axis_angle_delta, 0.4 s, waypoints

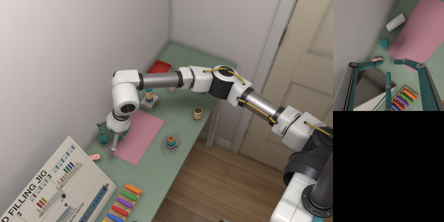R 705 91 99, 24 17 -96, -95 -15 -27, 38, tips 0 -26 200, 22 13 199, -22 13 199. Base. Camera 164 471 1161, 35 -48 -81, -81 -59 0

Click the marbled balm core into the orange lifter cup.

position: 5.1 6.2 -3.4; rotation: -0.20 -0.33 0.92 34.9; gripper: 3.8; thumb: 0.0 0.0 0.0; index: 0.0 0.0 0.0; middle: 0.1 0.0 0.0
base: 0.0 0.0 0.0
